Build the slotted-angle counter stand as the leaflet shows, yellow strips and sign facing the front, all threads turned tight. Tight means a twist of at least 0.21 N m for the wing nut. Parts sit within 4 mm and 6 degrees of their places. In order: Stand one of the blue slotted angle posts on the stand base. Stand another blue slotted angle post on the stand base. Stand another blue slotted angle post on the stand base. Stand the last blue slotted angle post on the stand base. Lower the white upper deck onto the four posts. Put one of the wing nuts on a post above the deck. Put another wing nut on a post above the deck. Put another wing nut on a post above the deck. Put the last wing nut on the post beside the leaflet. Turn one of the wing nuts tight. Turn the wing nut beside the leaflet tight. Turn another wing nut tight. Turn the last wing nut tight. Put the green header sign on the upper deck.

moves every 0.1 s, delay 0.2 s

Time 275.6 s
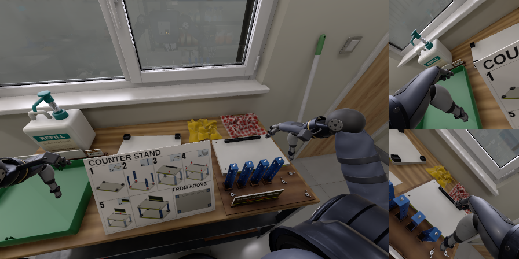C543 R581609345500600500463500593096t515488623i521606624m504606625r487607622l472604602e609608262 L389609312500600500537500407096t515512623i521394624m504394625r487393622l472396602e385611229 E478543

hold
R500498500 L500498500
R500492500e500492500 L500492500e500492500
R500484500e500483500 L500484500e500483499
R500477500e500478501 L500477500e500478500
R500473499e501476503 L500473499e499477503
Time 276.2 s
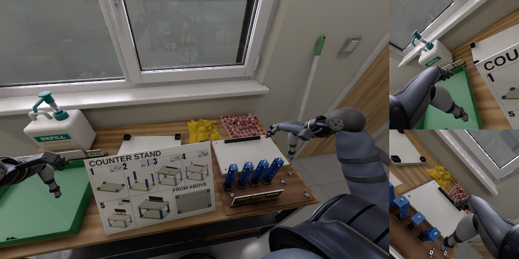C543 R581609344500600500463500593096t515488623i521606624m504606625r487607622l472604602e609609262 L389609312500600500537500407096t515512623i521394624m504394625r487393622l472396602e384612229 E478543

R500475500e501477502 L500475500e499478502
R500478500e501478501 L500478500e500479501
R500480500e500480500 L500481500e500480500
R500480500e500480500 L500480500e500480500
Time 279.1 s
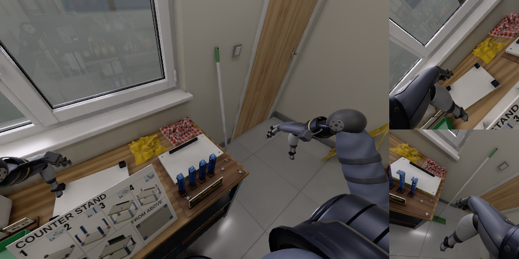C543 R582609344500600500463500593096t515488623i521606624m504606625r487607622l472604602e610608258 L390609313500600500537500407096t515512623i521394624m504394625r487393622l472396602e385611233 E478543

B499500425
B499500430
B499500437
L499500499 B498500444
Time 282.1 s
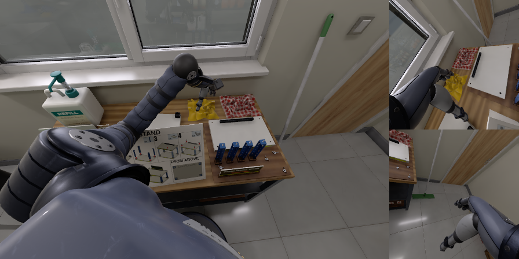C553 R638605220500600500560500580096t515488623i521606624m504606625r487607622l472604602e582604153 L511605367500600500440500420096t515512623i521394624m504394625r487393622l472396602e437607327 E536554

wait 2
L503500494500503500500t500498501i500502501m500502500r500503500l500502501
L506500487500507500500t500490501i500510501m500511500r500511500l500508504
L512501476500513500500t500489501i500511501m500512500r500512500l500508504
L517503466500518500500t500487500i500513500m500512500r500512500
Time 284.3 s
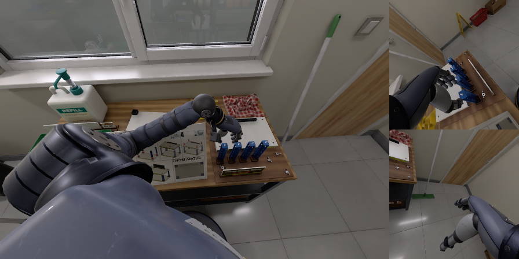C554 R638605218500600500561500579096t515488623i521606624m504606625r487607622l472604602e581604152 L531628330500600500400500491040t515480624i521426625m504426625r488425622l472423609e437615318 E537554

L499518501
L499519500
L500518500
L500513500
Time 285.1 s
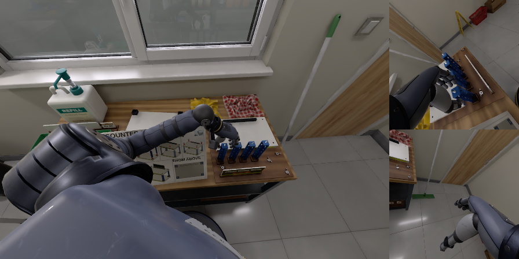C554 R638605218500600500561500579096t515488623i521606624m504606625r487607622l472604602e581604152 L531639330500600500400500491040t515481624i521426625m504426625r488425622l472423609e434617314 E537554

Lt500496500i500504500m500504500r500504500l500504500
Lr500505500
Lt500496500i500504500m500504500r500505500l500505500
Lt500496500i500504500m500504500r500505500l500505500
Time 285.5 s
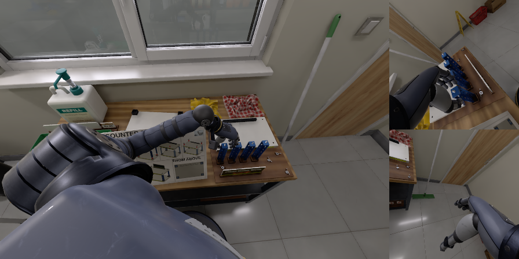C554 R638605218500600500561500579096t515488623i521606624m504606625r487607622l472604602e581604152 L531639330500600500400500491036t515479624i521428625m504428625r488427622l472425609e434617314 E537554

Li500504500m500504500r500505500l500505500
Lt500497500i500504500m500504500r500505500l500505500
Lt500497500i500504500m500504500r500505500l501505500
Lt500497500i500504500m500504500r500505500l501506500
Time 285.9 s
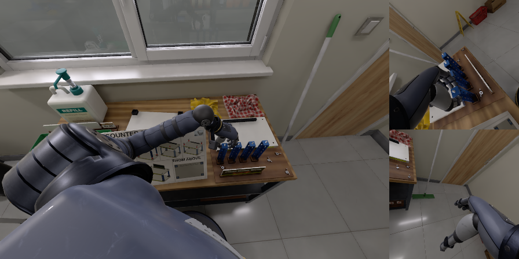C554 R638605218500600500561500579096t515488623i521606624m504606625r487607622l472604602e581604152 L531639330500600500400500491027t515475624i521433625m504433625r488433622l472431609e434617314 E537554

Lt500496500i500504500m500505500r500505500l500506500
Lt500494499m500501500l500503500
Lt502478493i500510497m500504498
Lt504464485i499517493m500508496
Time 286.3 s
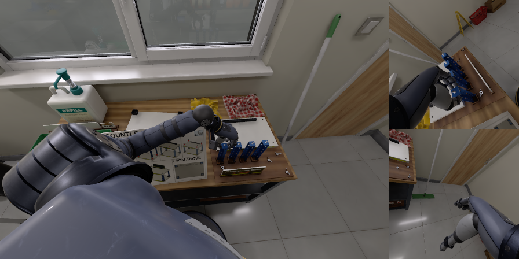C554 R638605218500600500561500579096t515488623i521606624m504606625r487607622l472604602e581604152 L531639330500600500400500491022t515473625i521436626m504436626r488439622l472438609e434617314 E537554

Lt505461482i499521491m500511495
Li499524490m501514494r500501500l500501500
Lm501515494r500502500l500502500
hold
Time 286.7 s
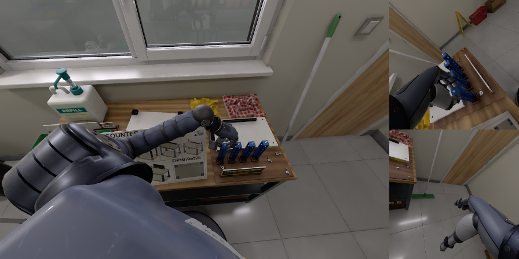C554 R638605218500600500561500579096t515488623i521606624m504606625r487607622l472604602e581604152 L531639330500600500400500491019t515469624i521435625m504435625r488440622l473438609e434617314 E537554

hold
L500495500
L500489500e505500503
L499479502e507498507
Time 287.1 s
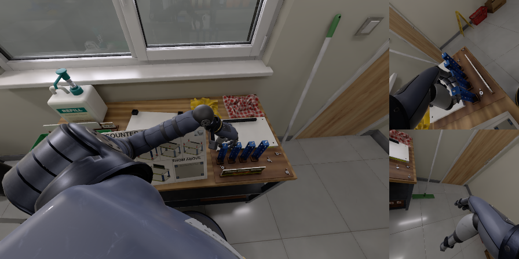C554 R638605218500600500561500579096t515488623i521606624m504606625r487607622l472604602e581604152 L531639330500600500400500491019t515469624i524436625m505435625r488442622l472440609e434617314 E537554

L499471506500499500500e509494512
L498468516500496501500
L496470527499493501500
L491475538498490501500
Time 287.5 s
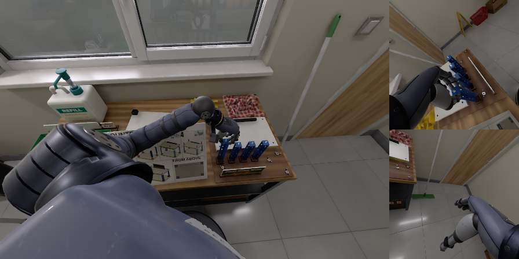C554 R638605218500600500561500579096t515488623i521606624m504606625r487607622l472604602e581604152 L531629332500600500401500490019t515469624i524436625m505435626r488442622l472440609e436616317 E537554

L484481545498488501500
L474488545498487501500
L464493542498486501500
L456497537497485501500e472491497
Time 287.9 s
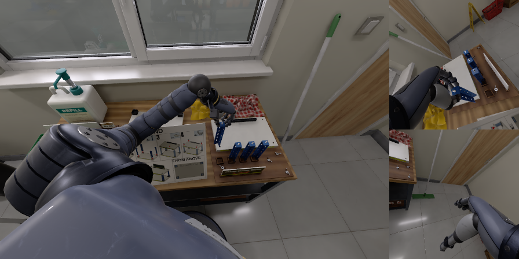C554 R638605218500600500561500579096t515488623i521606624m504606625r487607622l472604602e581604152 L525620349499600498403498474019t515469624i524436625m505435626r488442622l472440609e437611324 E537554

L452498535497486501500e470492494
L450499534498486501500
L450499534498486501500t506463482i496524490
L450500533498486501500
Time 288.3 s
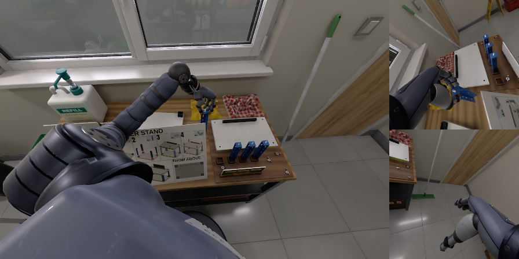C554 R638605218500600500561500579096t515488623i521606624m504606625r487607622l472604602e581604152 L507619365498600493411495455019t515469624i524436625m505435626r488442622l472440609e427607324 E537554

L449500533498486501500
L449500533498486501500
L449499533497485501500e485492496
L448499531497485501500e487493496
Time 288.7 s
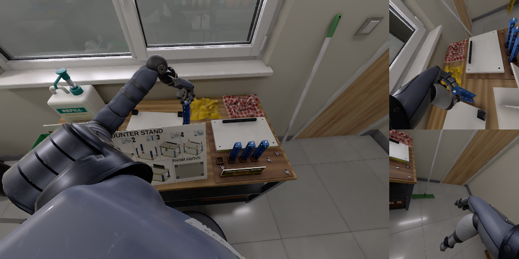C554 R638605218500600500561500579096t515488623i521606624m504606625r487607622l472604602e581604152 L485619379500599489422493437019t516469624i521436625m504436625r488442622l472440609e414602321 E537554

L447500528498486501500
L445500526498486500500
L445499525498486500500
L444499524498486500500
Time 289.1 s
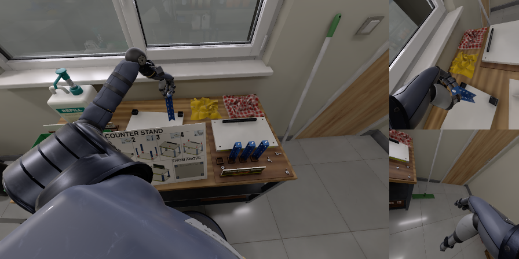C554 R638605218500600500561500579096t515488623i521606624m504606625r487607622l472604602e581604152 L460619394503599485440489421019t517469624i521436625m504436625r488442622l472440609e407597318 E537554

L444500524498486500500
L444500524498486500500
L444499524498486500500
L444499524498486499500
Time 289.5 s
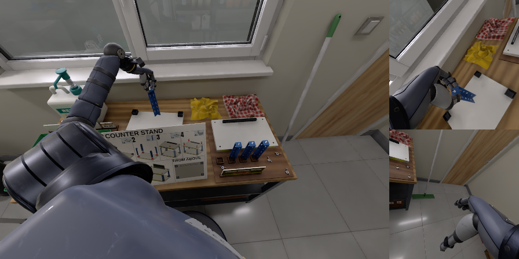C554 R638605218500600500561500579096t515488623i521606624m504606625r487607622l472604602e581604152 L436619404507598482457487410019t517469624i521436625m504436625r488442622l472440609e403593319 E537554

L445499524498486499500t503463482
L445500524498486500500
L447501523498486500500
L455504520498488500500
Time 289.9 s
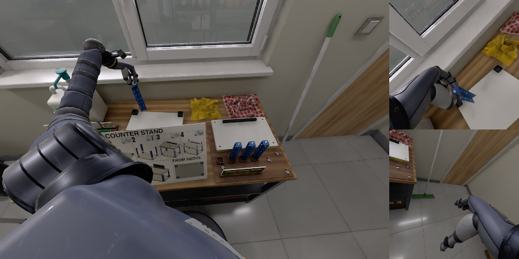C554 R638605218500600500561500579096t515488623i521606624m504606625r487607622l472604602e581604152 L415619413513597481474484405019t516469624i521436625m504436625r488442622l472440609e402587322 E537554

L464508516499491501500
L477512510499494501500
L488513505500497501500
L496512502
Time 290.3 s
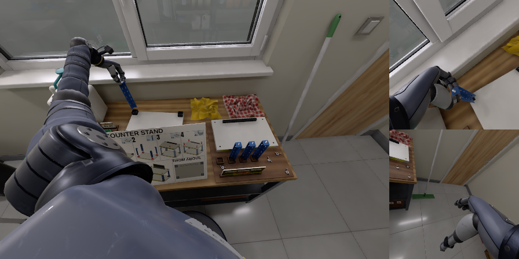C554 R638605218500600500561500579096t515488623i521606624m504606625r487607622l472604602e581604152 L397621421517597480490481402019t516469624i521436625m504436625r488442622l472440609e405577331 E537554

L499508501500499501500
hold
hold
hold
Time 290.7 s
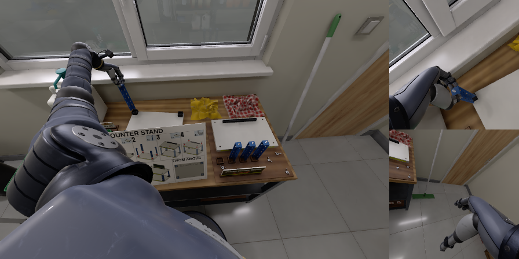C554 R638605218500600500561500579096t515488623i521606624m504606625r487607622l472604602e581604152 L395626422516597480492481402019t516469624i521436625m504436625r488442622l472440609e408576333 E537554

hold
hold
hold
hold
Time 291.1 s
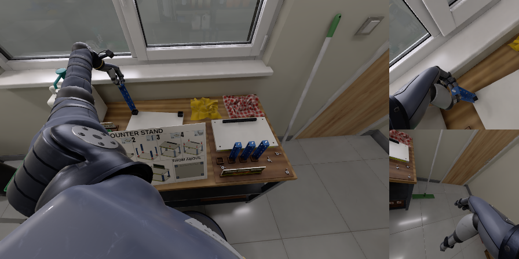C554 R638605218500600500561500579096t515488623i521606624m504606625r487607622l472604602e581604152 L395626422516597480492481402019t516469624i521436625m504436625r488442622l472440609e408576333 E537554

L501503500501501500500
L500507500502501500500
L498509502502500500500t503464483m501515493
L497509504502500501500
L496507505
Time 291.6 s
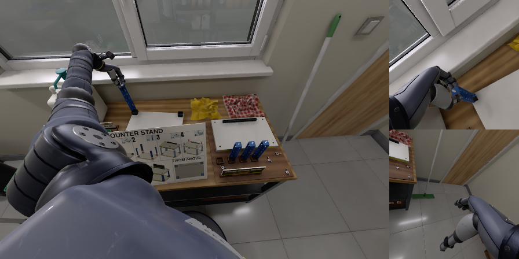C554 R638605218500600500561500579096t515488623i521606624m504606625r487607622l472604602e581604152 L395628422516597481491482402019t516469624i521436625m504436625r488442622l472440609e408577333 E537554

L495505505501500501500
L497501503503500502500
L503499498505500504500
L508499491507500506500
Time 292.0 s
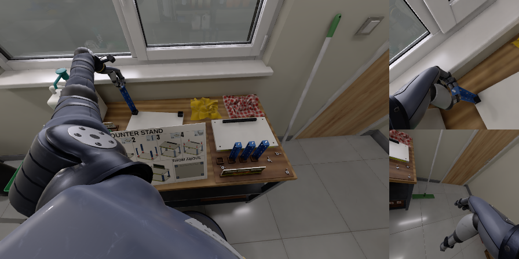C554 R638605218500600500561500579096t515488623i521606624m504606625r487607622l472604602e581604152 L393631424515598484491485402019t516469624i521436625m505436625r488442622l472440609e410576334 E537554

L510498487509500507500
L512499486509500507500
L514500486509500508500
L512501487508500507500
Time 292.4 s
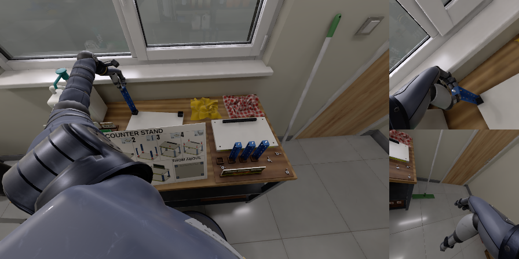C554 R638605218500600500561500579096t515488623i521606624m504606625r487607622l472604602e581604152 L396631422507599493492493401019t515469624i521436625m505435626r488442622l472440609e402585324 E537554

L509503490506501505500
L505505494504501502500
L503508497
L501509499499500500500
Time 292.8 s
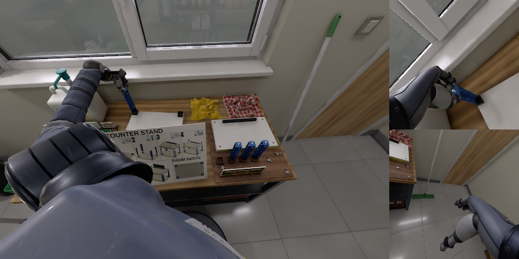C554 R638605218500600500561500579096t515488623i521606624m504606625r487607622l472604602e581604152 L400631417497600504492504400019t515469624i521436625m505435626r488442622l472440609e397592312 E537554

L501508499498500499500
L501504500
hold
hold
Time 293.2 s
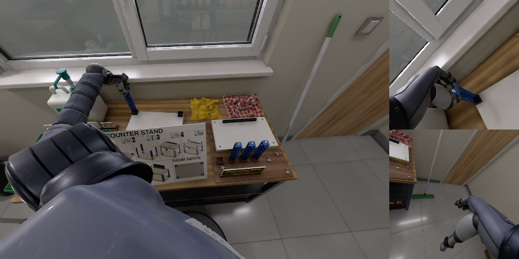C554 R638605218500600500561500579096t515488623i521606624m504606625r487607622l472604602e581604152 L401635416497600504492503400019t515469624i521436625m505435625r488442622l472440609e397593311 E537554

hold
Lt502481494i499513496m500508497
Lt500499500i500501500m500501500
Lt500501500i500499500m500499500r500498500l500498500
Lt500502500i500497500m500497500r500497500l500497500
Lt500503499i500496499m500496499r500495500l500495500
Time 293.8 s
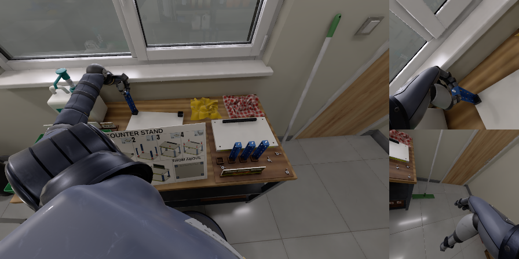C554 R638605218500600500561500579096t515488623i521606624m504606625r487607622l472604602e581604152 L401635416498600504492503400022t515472624i521435626m505434626r488442622l472440609e397594311 E537554

Lt500508500i500492500m500492500r500488500l500488500
Li500494500m499494500r500488500l500488500
Lt500505500i500497500m499497500
Lt500501500r500496500
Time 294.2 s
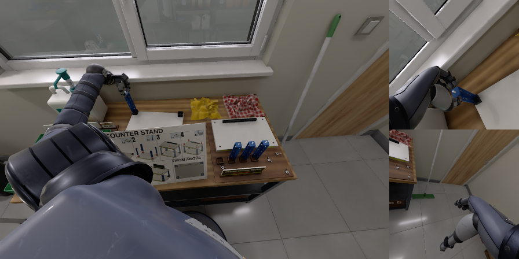C554 R638605218500600500561500579096t515488623i521606624m504606625r487607622l472604602e581604152 L401635416498600504492504400033t515476624i522429625m505429626r488434622l472432610e397594311 E537554

hold
L500498500
L500493500
L503485499
L508478497500502500500
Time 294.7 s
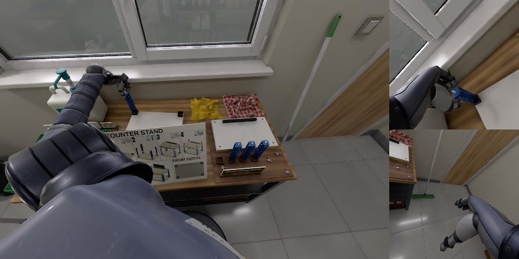C554 R638605218500600500561500579096t515488623i521606624m504606625r487607622l472604602e581604152 L401635416498600504492503400037t515479624i521428625m504427625r488427622l472426609e397594311 E537554

L517474495500505500500t500502500i500498500m500499500r500498500l500498500
L529473492499507500500
L541475490499510500500l500498500
L549478488499512499500
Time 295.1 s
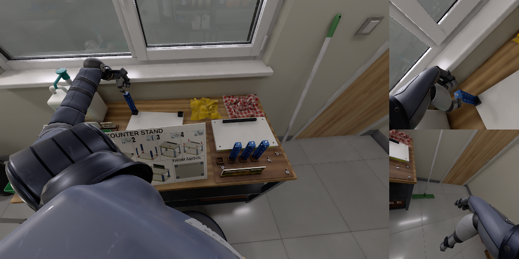C554 R638605218500600500561500579096t515488623i521606624m504606625r487607622l472604602e581604152 L405627415498600504488504401037t515479624i521427625m504427625r488427622l472425609e396592311 E537554

L553480486500513499500
L555480486500514500500
L555480485499514500500
L555480486499514499500e502488513
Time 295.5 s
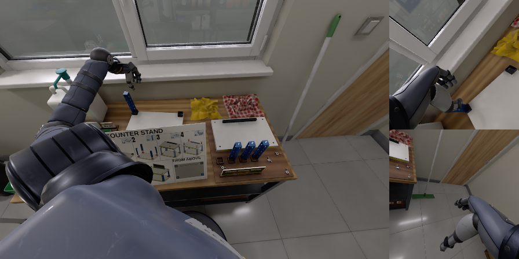C554 R638605218500600500561500579096t515488623i521606624m504606625r487607622l472604602e581604152 L428616409498600504470503405040t515481624i522426625m504426625r488425622l472423609e396590312 E537554

L555482485499514499500e503487514
L554485482499514499500e504489514
L553489479499513499500
L553493476499513499500
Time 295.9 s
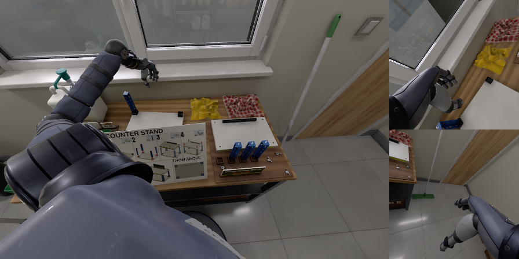C554 R638605218500600500561500579096t515488623i521606624m504606625r487607622l472604602e581604152 L448609403499600503453502412040t515481624i522426625m504426625r488425622l472423609e397587317 E537554

L553496473500514499500
L552499471500514499500
L552500471499514499500
L552500471499514499500
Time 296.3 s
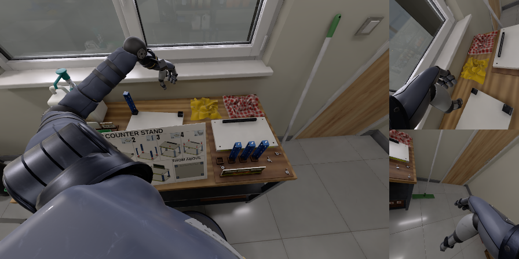C554 R638605218500600500561500579096t515488623i521606624m504606625r487607622l472604602e581604152 L474605391500600503434502425040t515481624i522426625m504426625r488425622l472423609e401584324 E537554

L552501471500514499500
L551502470500513500500
L549505468499513500500
L546510466499514499500
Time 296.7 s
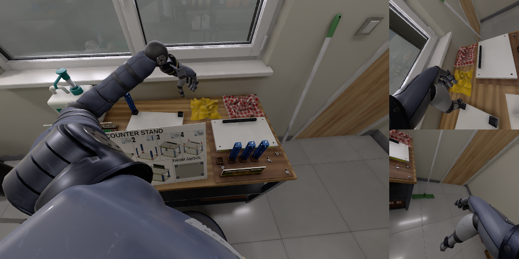C554 R638605218500600500561500579096t515488623i521606624m504606625r487607622l472604602e581604152 L493606380500600502422502438040t515481624i522426625m504426625r488425622l472423609e409587328 E537554

L544515463499514499500e530522502
L541518462500513500500
L540520461500514500500
L539521461499514500500
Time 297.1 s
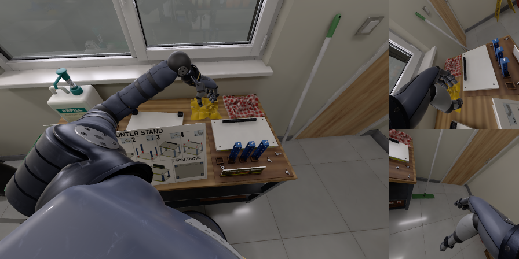C554 R638605218500600500561500579096t515488623i521606624m504606625r487607622l472604602e581604152 L515611363500600501410501457040t515481624i522426625m504426625r488425622l472423609e425597332 E537554

L539522461499513500500
L539522461500513500500
L537520463500513499500
L533517467500512499500
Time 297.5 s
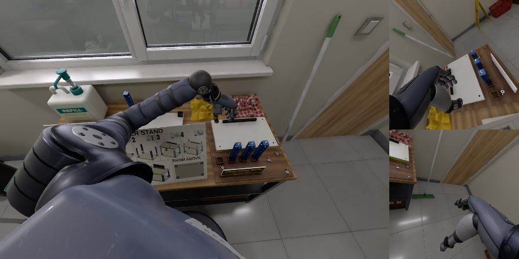C554 R638605218500600500561500579096t515488623i521606624m504606625r487607622l472604602e581604152 L532620346500600500403500476040t515481624i522426625m504426625r488425622l472423609e438605330 E537554

L526514474499509500500
L517509483499506500500
L509505491
L503502497
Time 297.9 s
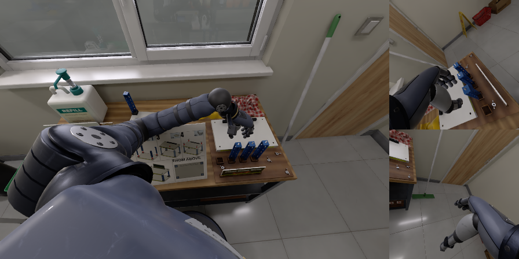C554 R638605218500600500561500579096t515488623i521606624m504606625r487607622l472604602e581604152 L545627333500600500400500491040t515481624i522426625m504426625r488425622l472423609e448609328 E537554

hold
hold
hold
hold
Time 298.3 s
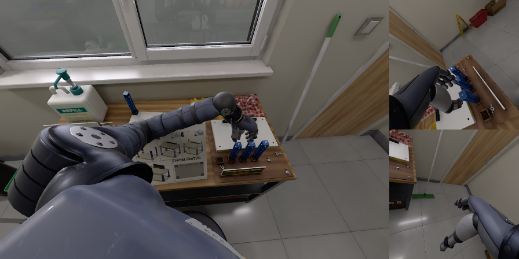C554 R638605218500600500561500579096t515488623i521606624m504606625r487607622l472604602e581604152 L547628331500600499400500493040t515481624i522426625m504426625r488425622l472423609e449609328 E537554

L500503500
L499508500501501500500
L499514500
L499518500
L499519499
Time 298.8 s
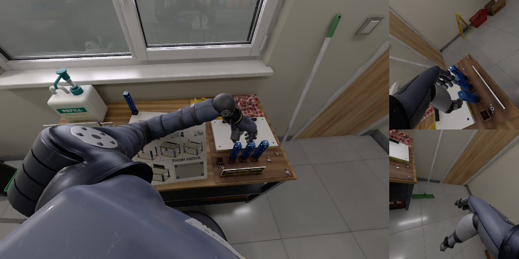C554 R638605218500600500561500579096t515488623i521606624m504606625r487607622l472604602e581604152 L546630331500600500400500493040t515481624i522426625m504426625r488425622l472423609e448610328 E537554

L499518500
L499513500
L500507500
L500503500
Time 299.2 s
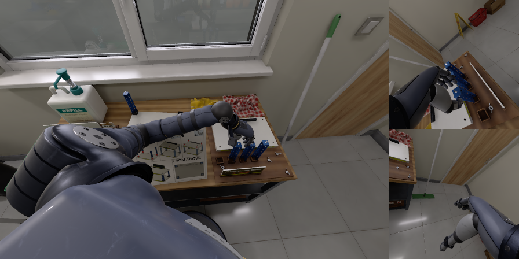C554 R638605218500600500561500579096t515488623i521606624m504606625r487607622l472604602e581604152 L546638331500600500400500493040t515481624i522426625m504426625r488425622l472423609e446612325 E537554

hold
hold
Lt500496500i499504500m500505500r500504500l500503500
Lt500495500r500505500l500504500
Li500505500m500505500r500505500l500504500
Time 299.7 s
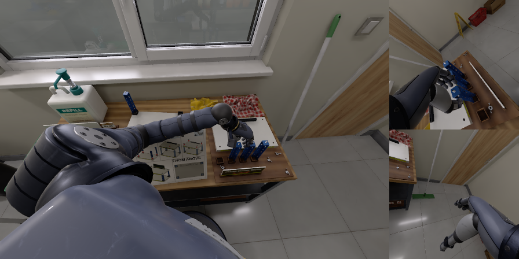C554 R638605218500600500561500579096t515488623i521606624m504606625r487607622l472604602e581604152 L546639331500600500400500493040t515481624i522426625m504426625r488425622l472423609e446612324 E537554

Lt500496500i500505500m500505500r500505500l500505500
Lt500497500i500505500m500505500r500505500l500505500
Lt500497500i500505500m500505500r500505500l500505500
Lt500497500i500505500m500506500r500505500l500505500
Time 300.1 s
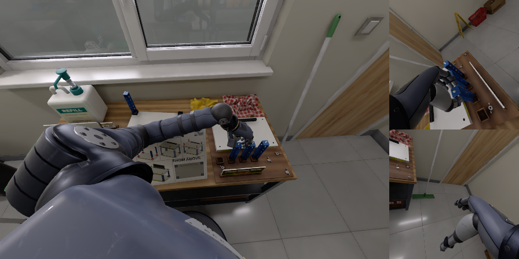C554 R638605218500600500561500579096t515488623i521606624m504606625r487607622l472604602e581604152 L546639331500600500400500493029t515476624i521431625m504432626r488431622l472428609e446612324 E537554

Lt500497500i500505500m500506500r500505500l500506500
Lt499500500i500501500m500501499r500506500l500507500
Lt501484496i500507498m500503498
Lt503469488i499514494m500507496
